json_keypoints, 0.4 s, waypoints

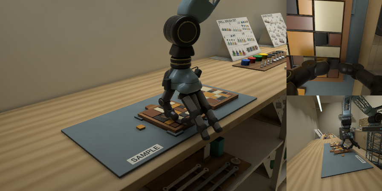R 649 98 30, -1 0 -100, -96 29 1, 14, tips 0 -21 158, 30 116 164, 0 17 160, -30 115 164. Camera 378 738 376, 50 -79 -35, -85 -52 -3
{"arm": {"points": [649.6, 97.6, 150.2, 665.3, 92.7, 30.1, 632.3, 102.5, 30.4], "thumb": [0.0, -20.9, 157.9], "index": [30.3, 116.1, 164.3], "middle": [0.0, 16.8, 160.2], "ring": [-30.3, 115.2, 164.3]}}

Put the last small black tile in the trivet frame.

{"arm": {"points": [649.6, 97.9, 156.1, 665.8, 92.7, 36.0, 631.9, 102.9, 36.2], "thumb": [0.0, -21.9, 157.9], "index": [30.3, 117.1, 164.3], "middle": [0.0, 17.8, 160.2], "ring": [-30.3, 115.3, 164.2]}}
